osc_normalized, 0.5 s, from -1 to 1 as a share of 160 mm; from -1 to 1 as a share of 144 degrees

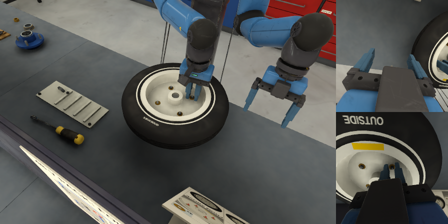R 398 195 113, 0 0 -100, -21 98 0, 18. L 415 421 184, 25 0 -97, 0 -100 0, 94. Base. Camera 881 382 638, -55 -32 -77, -53 85 3

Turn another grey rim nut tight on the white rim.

[0.001, 0.002, 0.000, 0.000, 0.000, -0.080, 1.00, 0.000, 0.000, 0.000, 0.000, 0.000, 0.000, -1.00, 0.000, 0.000, 0.000]
